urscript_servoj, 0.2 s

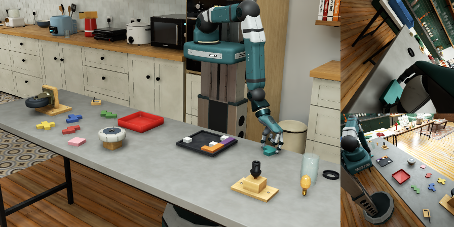R joints -66 71 99 -29 -19, 274 499 868, 20 -3 -98, 15 99 0, 37, tips 15 11 124, 15 81 126, 6 45 63. Torso joints 864. Base. Camera 1722 1195 1561, -71 -62 -33, -66 76 -1
servoj([-1.1590, 1.2474, 1.7353, -0.5127, -0.3237])
rq_move(157)
set_thumb([0.015, 0.011, 0.124])
set_index([0.015, 0.081, 0.126])
set_middle([0.006, 0.045, 0.063])
set_torso([0.864])
set_base([0.000, 0.000, 0.0000])

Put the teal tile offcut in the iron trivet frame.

servoj([-1.1462, 1.2481, 1.7218, -0.4801, -0.1128])
rq_move(198)
set_thumb([0.016, 0.019, 0.124])
set_index([0.015, 0.074, 0.125])
set_base([0.000, 0.000, -0.0006])
